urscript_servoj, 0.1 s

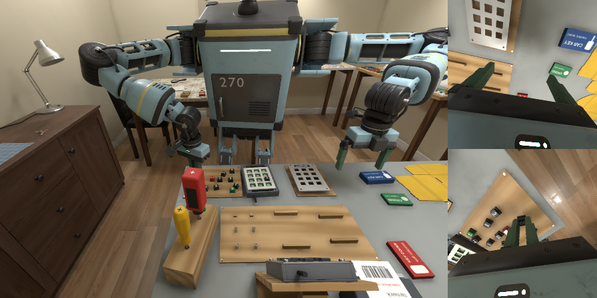R joints 110 34 -126 123 72 -60 -65, 341 -153 41, 0 2 -100, -37 -93 -2, 13. L joints 125 79 -124 128 82 -74 59, 345 370 127, 1 -1 -100, -17 99 -1, 110. Torso joints 475. Base. Camera 901 62 510, -83 -16 -53, -17 98 -3
servoj([1.9240, 0.6014, -2.1937, 2.1523, 1.2538, -1.0412, -1.1429]) # right
rq_move(224) # right
servoj([2.1783, 1.3797, -2.1676, 2.2305, 1.4278, -1.2917, 1.0226]) # left
rq_move(0) # left
set_torso([0.475])
set_base([0.000, 0.000, 0.0000])

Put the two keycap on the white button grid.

servoj([1.9538, 0.5391, -2.1175, 2.1641, 1.3285, -1.1086, -0.9879]) # right
rq_move(231) # right
servoj([2.1774, 1.3797, -2.1681, 2.2281, 1.4282, -1.2905, 1.0203]) # left
